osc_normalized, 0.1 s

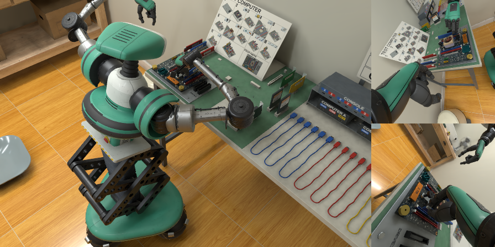R 413 17 924, 35 4 -93, 5 100 6, 1, tips 15 38 125, 25 54 126, 7 55 126, -10 43 56, -22 42 51. L 457 366 1024, 0 0 -100, -49 87 0, 28, tips 15 -17 124, 15 -77 126, 7 -43 74, -10 -40 66, -21 -39 59. Base. Camera -412 -952 1964, 43 51 -74, 76 -65 -1

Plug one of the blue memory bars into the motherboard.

[-0.002, 0.004, -0.011, 0.006, 0.011, 0.000, 1.00, 0.000, 0.000, 0.000, 0.000, 0.000, 0.000, 0.000, 0.000, 0.000, 0.000, 0.000, 0.000, 0.000, 0.000, 0.000, 0.000, 0.000, 0.000, 0.000, 0.000, 0.000, 0.41, 0.000, 0.000, 0.000, 0.000, 0.000, 0.000, 0.000, 0.000, 0.000, 0.000, 0.000, 0.000, 0.000, 0.000, 0.000, 0.000, 0.000, 0.000]
